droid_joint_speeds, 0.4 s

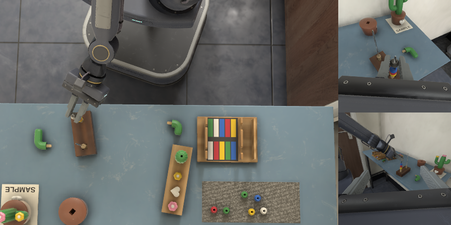R joints 92 12 48 102 50 97 50, 356 -317 276, 34 93 -11, 94 -33 11, 110. L joints -79 55 -69 117 132 19 75, 536 18 141, 80 -18 -57, -22 -98 -1, 18. Torso joints 391. Base. Camera 604 321 1434, -12 -5 -99, -34 94 0

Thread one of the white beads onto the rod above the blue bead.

[0.00, 0.00, 0.00, 0.00, 0.00, 0.00, 0.00, 0.00, 0.02, 0.17, -0.01, 0.04, 0.17, 0.15, -0.04, 0.71, 0.000, 0.000, 0.000, 0.000]
